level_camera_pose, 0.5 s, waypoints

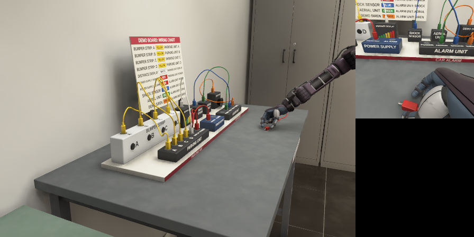R 396 378 1277, -41 79 -46, -72 3 69, 16, tips 13 19 105, 13 60 106, 5 36 62, -8 33 56, -18 33 50. Base. Camera 396, 0 26 97, 100 1 0
R599594569459579454428503569016t500500500i500500500m500500500r500500500l500500500 B500500500

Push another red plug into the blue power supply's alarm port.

R599596569458579455429502570009t500505500i500494500m500500499
